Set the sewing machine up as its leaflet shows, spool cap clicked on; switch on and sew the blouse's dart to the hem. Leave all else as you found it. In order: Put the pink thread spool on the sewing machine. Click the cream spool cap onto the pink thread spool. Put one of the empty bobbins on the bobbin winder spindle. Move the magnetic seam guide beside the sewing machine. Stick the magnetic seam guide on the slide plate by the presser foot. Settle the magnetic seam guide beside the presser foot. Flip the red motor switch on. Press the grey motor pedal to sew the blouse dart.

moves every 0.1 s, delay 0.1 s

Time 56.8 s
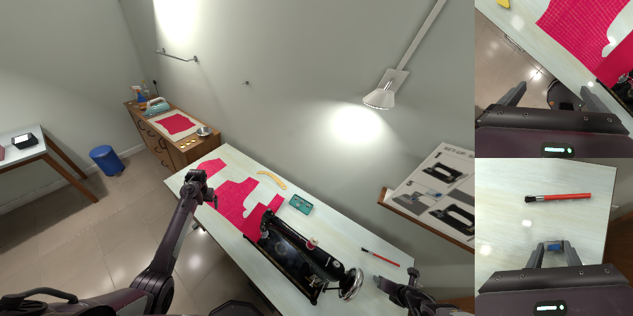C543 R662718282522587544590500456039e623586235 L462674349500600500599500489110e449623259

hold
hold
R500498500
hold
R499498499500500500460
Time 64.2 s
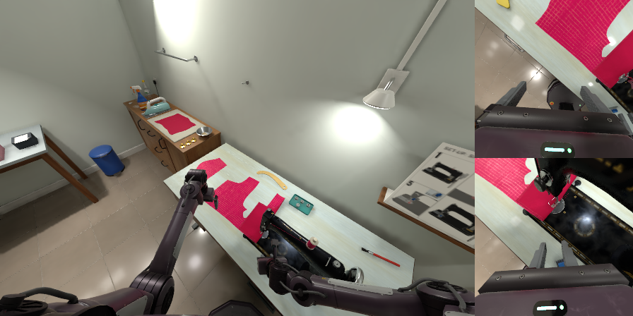C543 R534700304501586551600500497030e606603249 L462674349500600500599500489110e449623259

R485472531502525499500
R492476516502521499500
R500482502502519499500
R506493488502522499500
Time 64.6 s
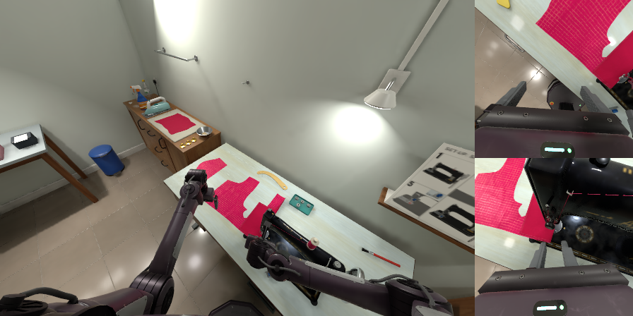C543 R530689315521585549592499462030e595611251 L462674348500600500599500489110e450623258

R511505478503527499500
R514514471503529498500
R515519468502530498500
R515523465502530498500
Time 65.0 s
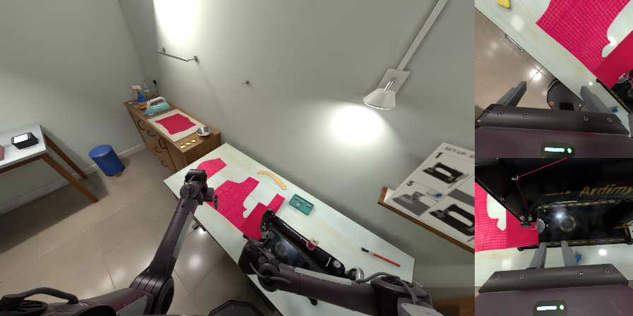C543 R535692306541582539569500428030e590613253 L462674348500600500599500489110e449623258

R515525465501529497500
R513525470501525497500
R510525476501519498500
R506521485500512499500
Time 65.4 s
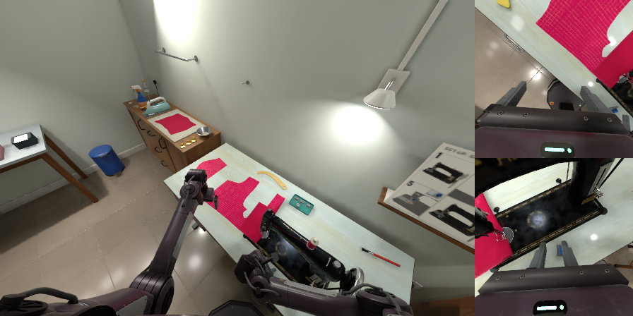C543 R541705291557580519532500405030e580619247 L462674349500600500599500489110e450623259

R503515492500506500500
R501507497
hold
hold
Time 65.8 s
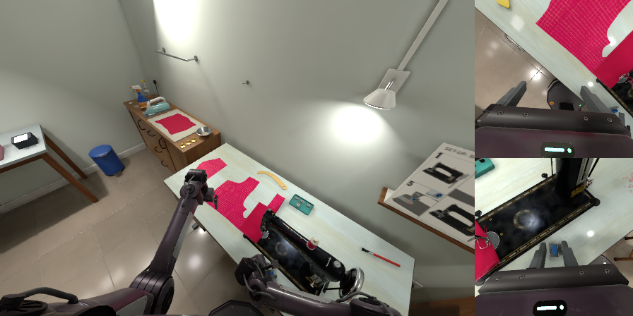C543 R542709289558580516527500404030e577621245 L462674349500600500599500489110e450623259

hold
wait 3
R500510499
R499520499500499500500
R499519499
